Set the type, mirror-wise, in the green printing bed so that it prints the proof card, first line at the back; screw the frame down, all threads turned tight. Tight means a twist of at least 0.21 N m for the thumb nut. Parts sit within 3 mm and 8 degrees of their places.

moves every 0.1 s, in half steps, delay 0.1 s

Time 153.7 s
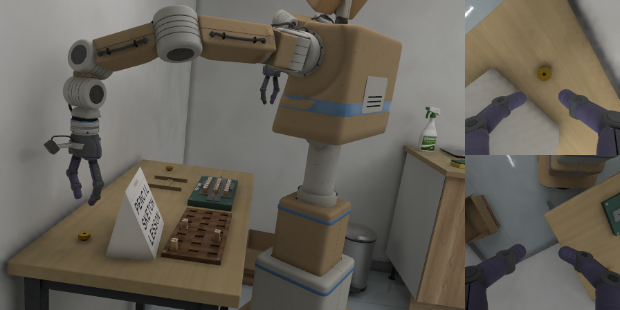C513 R539534645500600500440500420036t500473646i500526647e586457669 L423588464501600500420501561035t500526646i500474646e471492460

L502530503
L504508502
hold
L504496502501500502500
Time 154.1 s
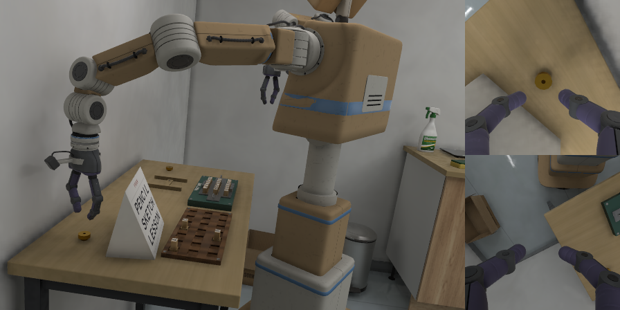C513 R539534645500600500440500420036t500473646i500526647e586457669 L423592464501600500420501560035t500526646i500474646e470494460

hold
hold
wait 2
L505494501
hold
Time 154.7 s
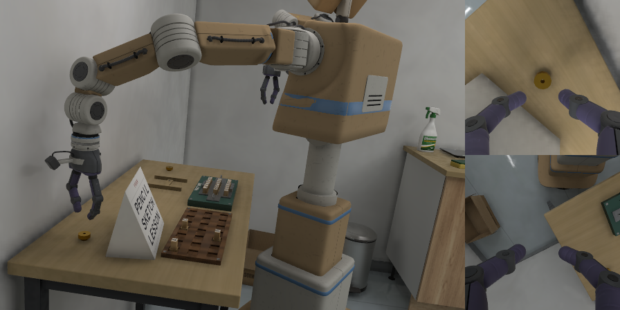C513 R539533645500600500440500420036t500473646i500526647e586457669 L423592464500600500420500560035t500526646i500474646e471494460

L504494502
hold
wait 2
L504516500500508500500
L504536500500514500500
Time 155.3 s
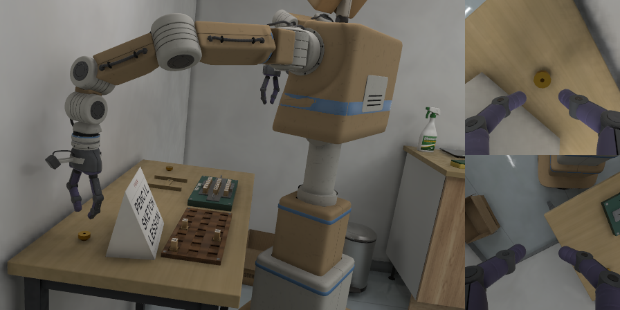C513 R539533645500600500440500420036t500473646i500526647e586457669 L423592464500600500421500561035t500526646i500474646e470494460

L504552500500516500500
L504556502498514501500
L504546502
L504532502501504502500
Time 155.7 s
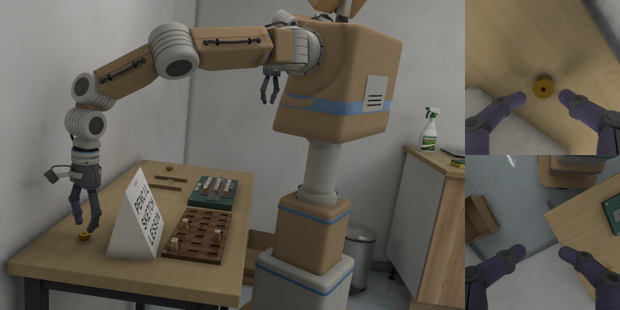C513 R539533645500600500440500420036t500473646i500526647e586457669 L423603464501600500427501569035t500526646i500474646e468500465

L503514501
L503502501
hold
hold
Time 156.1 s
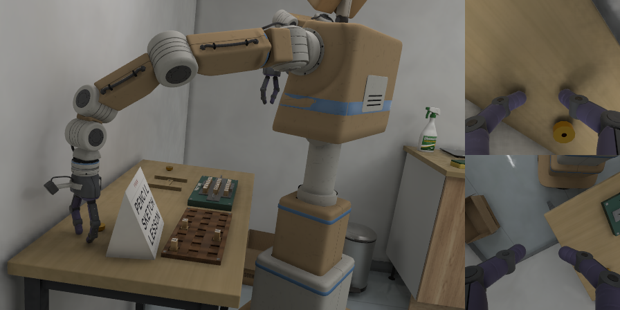C513 R539533645500600500440500420036t500473646i500526647e586457669 L423606464500600500428500569035t500526646i500474646e468502466

hold
L507470512500498500500
L514452527
L522466557498496501500
L529498576500494500500
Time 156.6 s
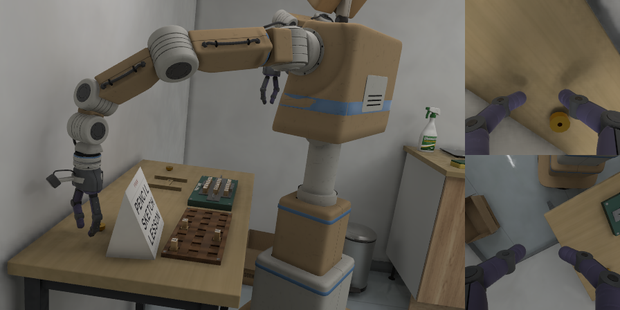C513 R539533645500600500440500420036t500473646i500526647e586457669 L424601468500600500427500568035t500526646i500474646e469497463

L524522563500494500500
L513534529
L507524508
hold
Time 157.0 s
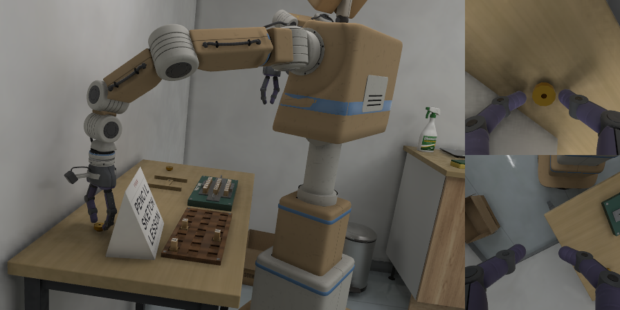C513 R539534645500600500440500420036t500473646i500526647e586457669 L428606478500600500425500566035t500526646i500474646e468500466

hold
hold
L503496501500498500500t500495500i500505500
L502498499500496500500
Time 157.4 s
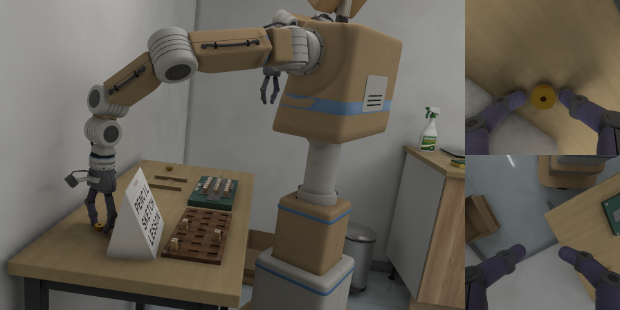C513 R539533645500600500440500420036t500473646i500526647e586457669 L428606478500600500425500566035t500526646i500474646e468500465

L502498499500494500500t500495500
L503496501500494500500t500495500i500505500
L505496501500494500500t500495500i500505500
L505492501500494500500t500499500i500501500
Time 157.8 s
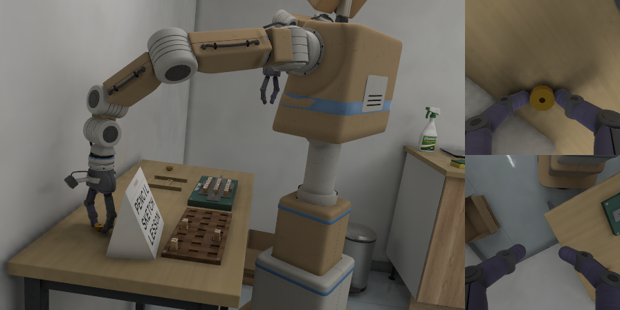C513 R539533645500600500440500420036t500473646i500526647e586457669 L428607478500600500422500563025t500520646i500479647e468500466

L504472500t500487495i500518493
L503444501t500476488i500535482
L502408499t500471484i500541476
L503382501t500473485i500539477
